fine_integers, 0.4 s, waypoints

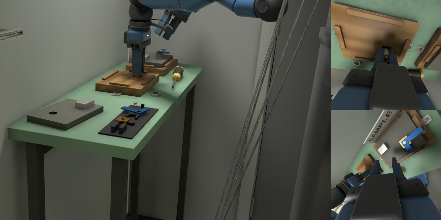R 391 -369 134, 45 16 -88, -59 -68 -43, 35. L 447 -167 49, 0 0 -100, -17 -98 0, 17. Base. Camera 275 1188 376, 5 -95 -32, -99 -8 6
39082,-36930,13443,-25605,10399,-5313,3500,44716,-16657,4943,31254,-2754,31,1706,0,0,0

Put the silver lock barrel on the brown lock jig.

39077,-36899,13476,-25606,10399,-5316,3500,44731,-16668,4914,31263,-2752,31,4005,-2,9,1
